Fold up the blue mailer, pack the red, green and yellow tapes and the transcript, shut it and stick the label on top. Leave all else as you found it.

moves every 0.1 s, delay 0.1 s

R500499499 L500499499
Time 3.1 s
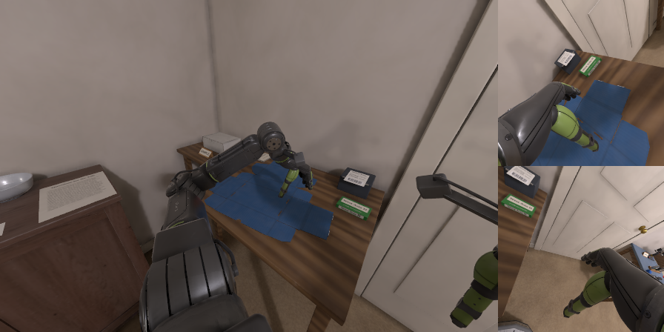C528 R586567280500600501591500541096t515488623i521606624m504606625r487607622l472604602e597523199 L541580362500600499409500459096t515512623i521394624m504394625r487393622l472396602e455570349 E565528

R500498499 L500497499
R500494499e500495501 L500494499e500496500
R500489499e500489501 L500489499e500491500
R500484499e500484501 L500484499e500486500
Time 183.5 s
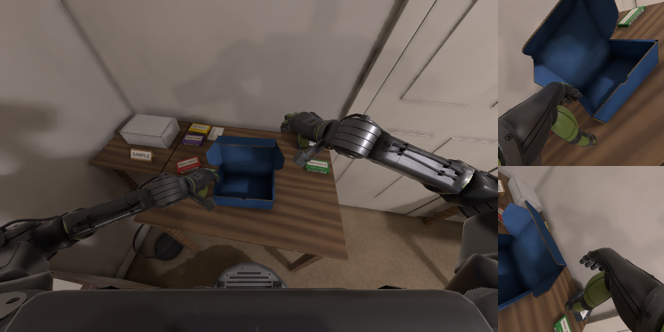C553 R540587348501593536449470580083t515497624i521596626m504596625r487596622l472597606e621563276 L462629325501600509465509407085t515503624i521403626m504403625r487403622l472402606e381583263 E500552

R531520494490490496500 L453500511498483500500e483479486
R530530490492492498500 L457500521499483499500
R527538486494494499500 L463499531499483499500
R523541483494495499500 L470499539499484499500
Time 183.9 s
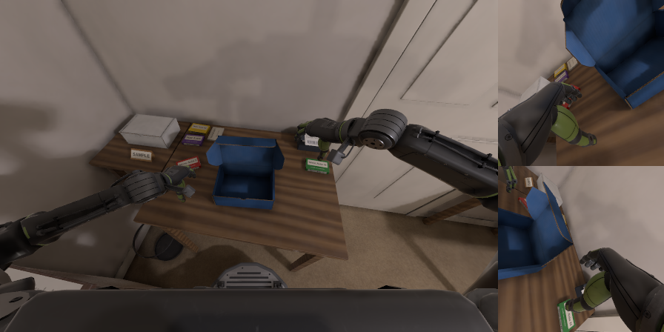C553 R554598345502597523437483576083t515497624i521596626m504596625r487596622l472597606e628560265 L442629333500600506490506401085t515503624i521403626m504403625r487403622l472402606e377576260 E500552

R521542482494495499500 L477498544499484500500
R521543483494494500500 L481499546499484500500
R516533487496496500500 L485499547499485499500
R507513493 L490499547499485499500
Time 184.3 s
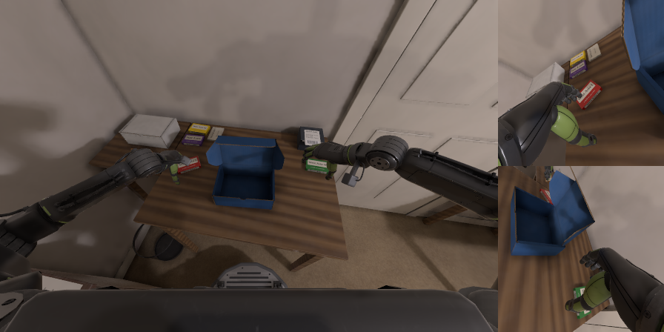C553 R563616337501599515431490571083t515497624i521596626m504596625r487596622l472597606e630560257 L432630353500600503515503401085t515503624i521403626m504403625r487403622l472402606e384581270 E500552

R501502497 L492499549499485500500e529507537
L494499550500485500500e533503540
L497499537500488500500
L499499517
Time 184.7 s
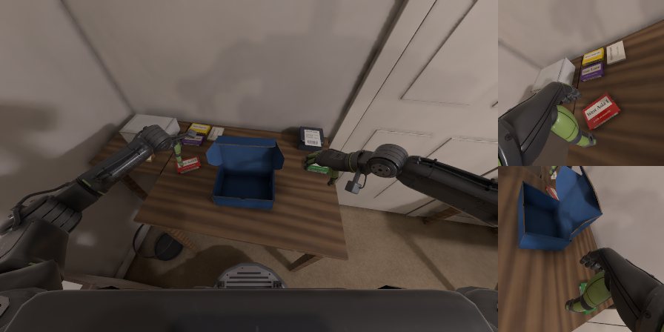C553 R564618336501599514430491571083t515497624i521596626m504596625r487596622l472597606e631560257 L429629374501600501537501407085t515503624i521403626m504403625r487403622l472402606e397583285 E500552

hold
hold
hold
hold
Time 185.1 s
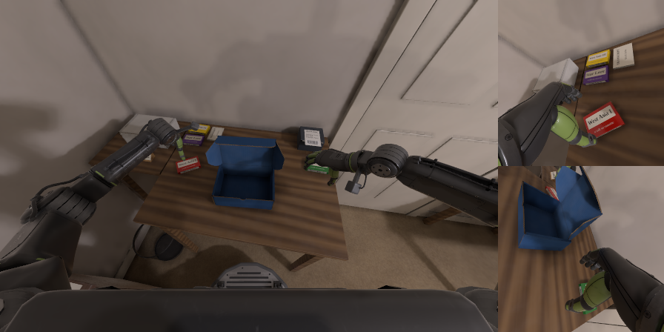C553 R564618336501599514430491571083t515497624i521596626m504596625r487596622l472597606e630560257 L429629376501600501539501408085t515503624i521403626m504403625r487403622l472402606e397583286 E500552

hold
R499498498
L499499498
L499499498
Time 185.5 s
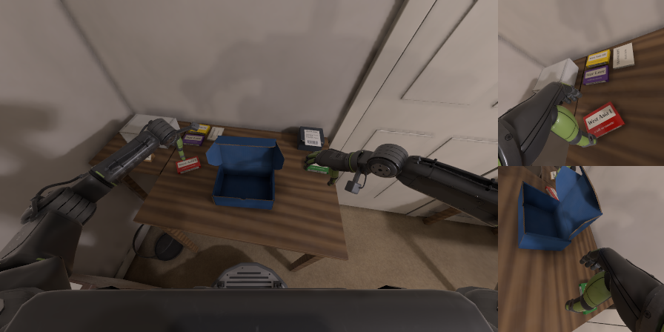C553 R564618336501599514430491571083t515497624i521596626m504596625r487596622l472597606e630560256 L429630376500600501539501408085t515503624i521403626m504403625r487403622l472402606e397583286 E500552

hold
hold
L502517500
L504534500500501500500
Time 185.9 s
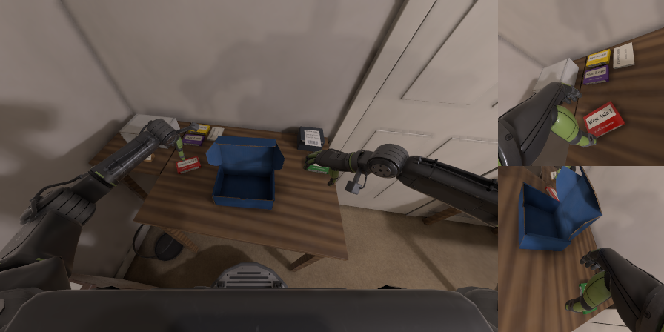C553 R564618336501599514430491571083t515497624i521596626m504596625r487596622l472597606e631560257 L429630376500600501539501408085t515503624i521403626m504403625r487403622l472402606e397583286 E500552

L503542499
L501539500501501500500
L500528499
L500517499
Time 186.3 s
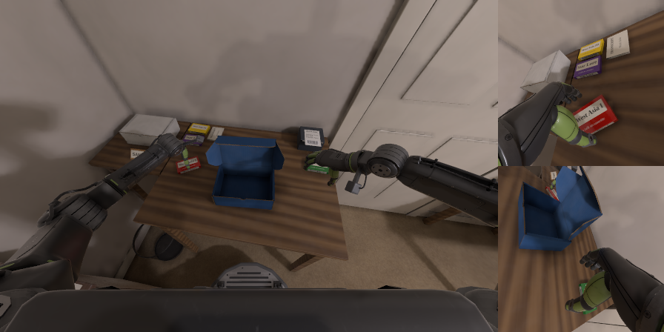C553 R564618336501599514430491571083t515497624i521596626m504596625r487596622l472597606e631560257 L430648376501600501537501407085t515503624i521403626m504403625r487403622l472402606e402591284 E500552

L499513499
L500511499
L500506499
hold
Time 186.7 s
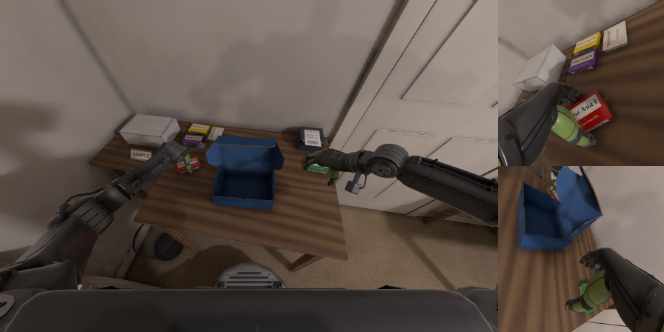C553 R564618336501599514430491571083t515497624i521596626m504596625r487596622l472597606e631560257 L430654376501600502537501407085t515503624i521403626m504403625r487403622l472402606e404592284 E500552

hold
Lt500493500i500504500m500506500r500506500l500502501
Lt500487500i500510500m500512500r500512500l500507503
Lt500487500i500510499m500512500r500512500l500507503
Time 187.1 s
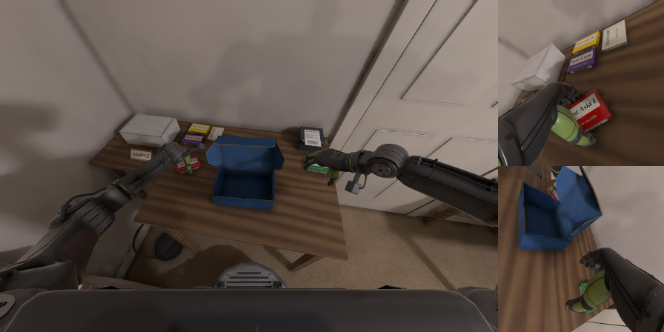C553 R564618336501599514430491571083t515497624i521596626m504596625r487596622l472597606e631560257 L430654376501600502537501407073t515497624i521408626m504409625r487409622l472404607e404592284 E500552

Lt500495500i500510499m500511500r500511500l500509502
Lt500497500i500498500m501500500r501500500
Lt500488500i500500501m501500500r501500500
Lt500480499i500503500m500500499r500501500
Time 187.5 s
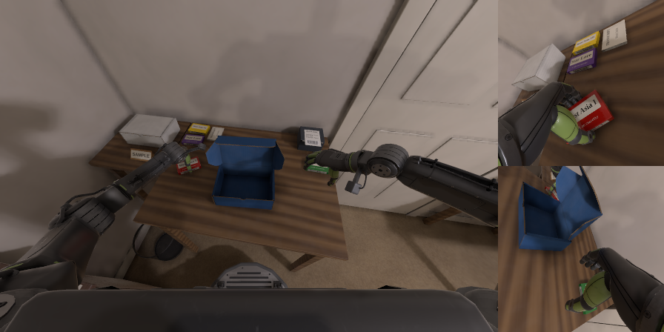C553 R564618336501599514430491571083t515497624i521596626m504596625r487596622l472597606e631560257 L430654376501600502537501407067t516495624i521412625m504414626r488414622l472414609e404592284 E500552

Lt500481499i500507500m500504499r500502500
Lt499482499i500509500m500508499l500502500
Li500510500
hold
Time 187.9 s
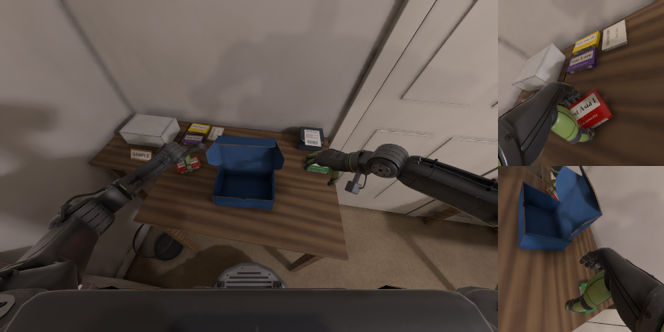C553 R564618336501599514430491571083t515497624i521596626m504596625r487596622l472597606e631560257 L430654376501600502538501407064t516491624i521412625m504412625r488412622l472415609e404592284 E500552

Lt499482498
Li500509500
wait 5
L500493499
L500484499
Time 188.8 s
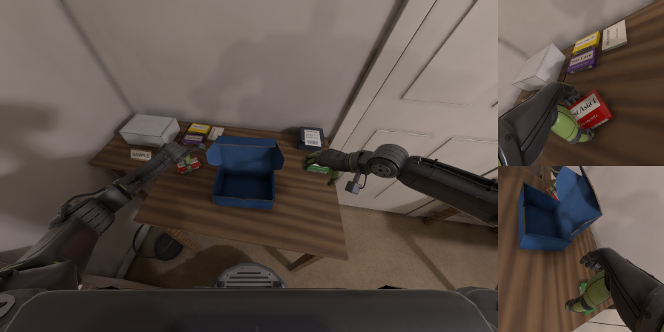C553 R564618336501599514430491571083t515497624i521596626m504596625r487596622l472597606e631560257 L430654376501600502537501407064t516491624i521412625m504412625r488412622l472416609e404592284 E500552

L499468499e490487503
L500456497e487483503
L501452489500501500500e484484498
L502457479500503500500e480487491
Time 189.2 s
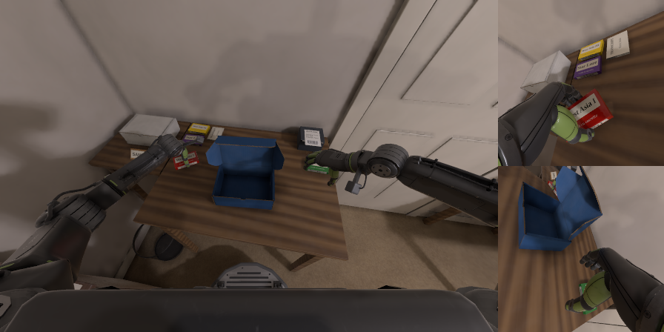C553 R564618336501599514430491571083t515497624i521596626m504596625r487596622l472597606e631560256 L430639375500600502537502407064t515491624i521412625m504412625r488412622l472416609e398586284 E500552

L503472464502505500500e474491479
L505488451503507501500
L508496445502509501500
L511498446502509500500
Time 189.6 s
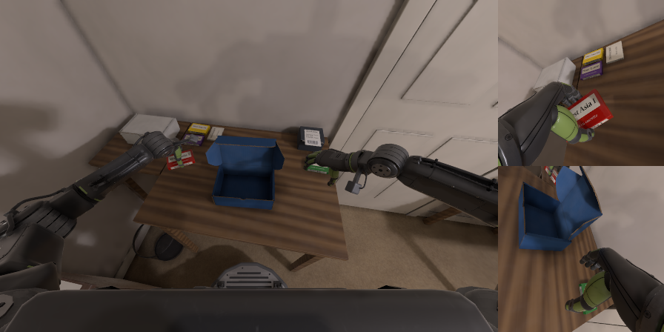C553 R564618336501599514430491571083t515497624i521596626m504596625r487596622l472597606e631560256 L431629361500600505531505405064t515491624i521412625m504412625r488412622l472416609e389583275 E500552

L516500447502509500500
L520500449503508500500
L527500453503509501500
L533500458502509501500e500505492
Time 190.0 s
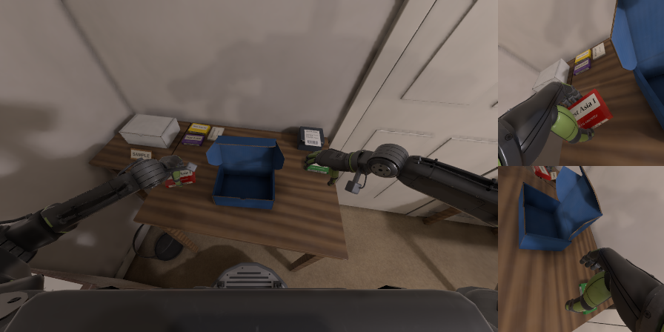C553 R564618336501599514430491571083t515497624i521596626m504596625r487596622l472597606e631560257 L439629336500599510517510402064t515491624i521412625m504412625r488412622l472416609e380582261 E500552

L542500468502509500500e510515504
L548500480503509500500e521525513
L552500488503509501500e530530520
L554499492502509501500e536530523
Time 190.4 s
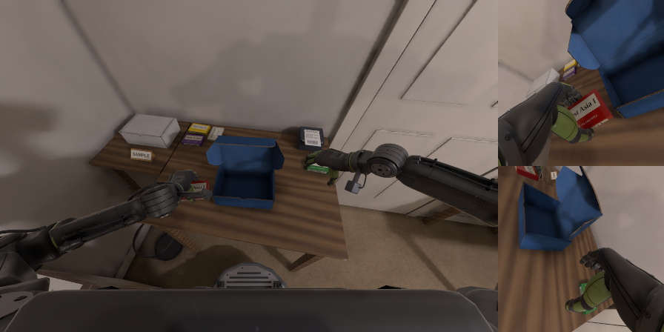C553 R564618336501599514430491571083t515497624i521596626m504596625r487596622l472597606e631560257 L458629324501599515503515401064t515491624i521412625m504412625r488412622l472416609e388591265 E500552

L554499494502509500500e540527523
L549499495503508500500e538522520
L530498496
hold
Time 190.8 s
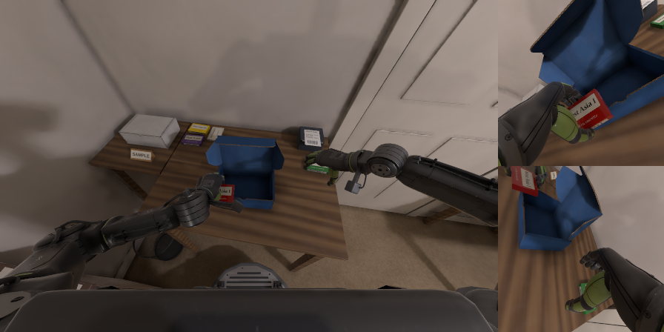C553 R564618336501599514430491571083t515497624i521596626m504596625r487596622l472597606e630560257 L480628322502598519491519402064t515491624i521412625m504412625r488412622l472416609e402601273 E500552

L499499499
hold
hold
hold
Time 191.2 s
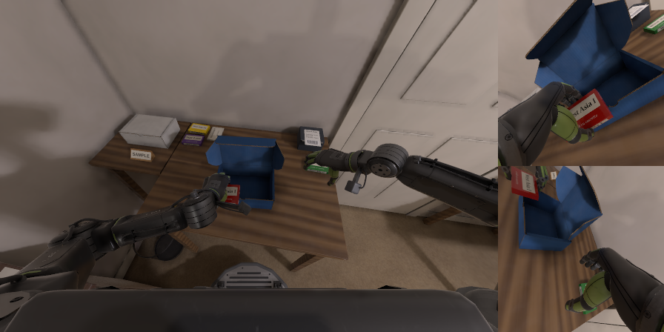C553 R564618336501599514430491571083t515497624i521596626m504596625r487596622l472597606e630560257 L481628322502598519491519402064t515491624i521412625m504412625r488412622l472416609e402601273 E500552

L517502515494500501500
L533505531489500501500
L537506537489500501500
L531509536491500500500
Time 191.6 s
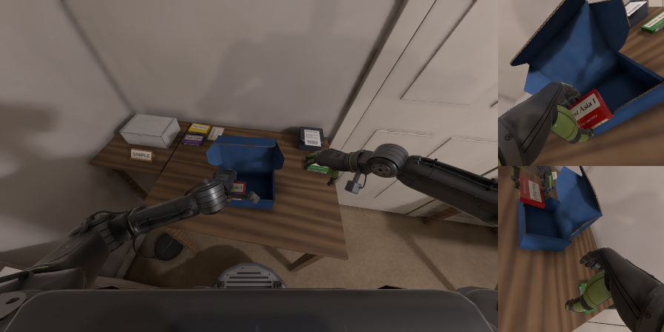C553 R564618336501599514430491571083t515497624i521596626m504596625r487596622l472597606e631560257 L488630328501599510491510401064t515491624i521412625m504412625r488412622l472416609e412602281 E500552

R499498499500499500500 L520518528495500500500e524498515
L508529518e512502503
R498498498 L501538509e505508493
L499540502e502510490
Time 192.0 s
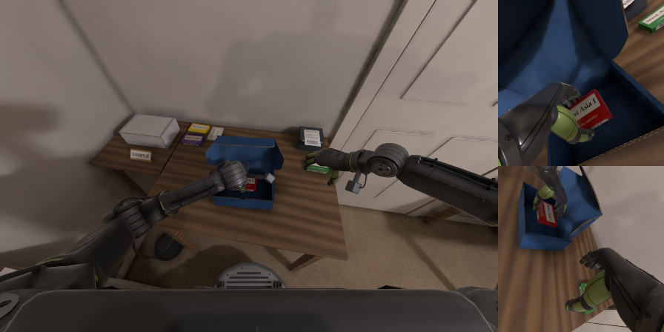C553 R563618336501599514430491571083t515497624i521596626m504596625r487596622l472597606e630560257 L498639340500600501490501400064t515491624i521412625m504412625r488412622l472416609e423602287 E500552

L499529499
L499514499
L499508499
L498506499t500486499i500507500m500505500r500502500
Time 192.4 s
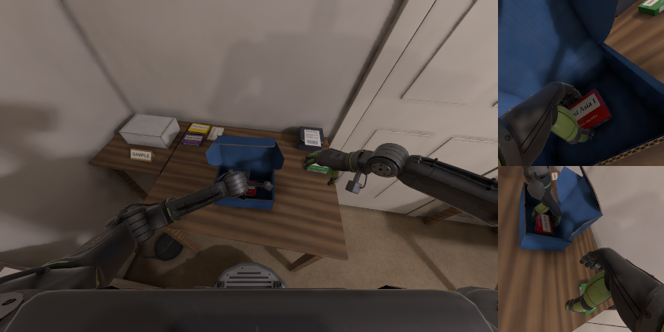C553 R563618336501599514430491571083t515497624i521596626m504596625r487596622l472597606e630560257 L498651341500600501490501400064t515491624i521412625m504412625r488412622l472416609e424605284 E500552

L498503499t500495500i500502500m500502500r500501500
L498502499t500501500i500499500m500499500r500499500l500499500
Lt500503500i500497500m500497500r500497500l500497500
Lt500505500i500495500m500495500r500494500l500494500
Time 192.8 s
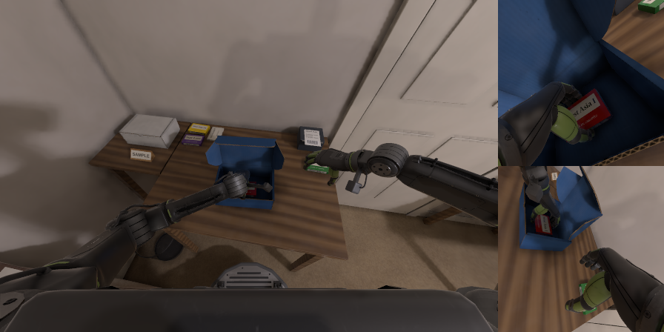C553 R564618336501599514430491571083t515497624i521596626m504596625r487596622l472597606e630560257 L498653342500600502490502400066t515493624i521412625m504412625r488412622l472415609e424606283 E500552

Lt500508500i500493500m500493500r500494500l500490498
Lt500509500i500497500m500497500
Lt500507500r500499500
Lt499504500
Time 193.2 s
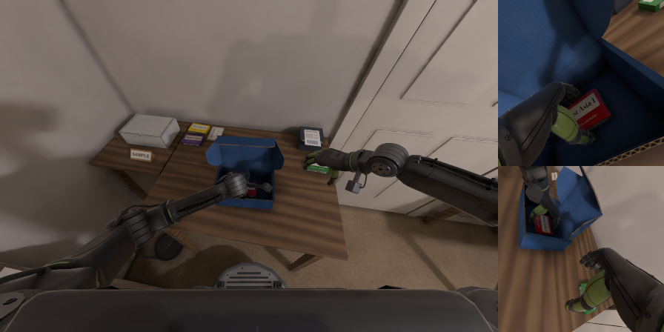C553 R563618336501599514430491571083t515497624i521596626m504596625r487596622l472597606e630560257 L498653341500600501490501400081t515502624i521405625m504405625r487405622l472405607e424606283 E500552

Lt500499500
Lt500491501i500503501m500502500
Lt500484501i500507501m500504500
Lt500481501i500509501m500504500
R501500499500502500500t500499500i500501500m500501500r500501500l500501500 L499496500t500502499i500497499m500499500
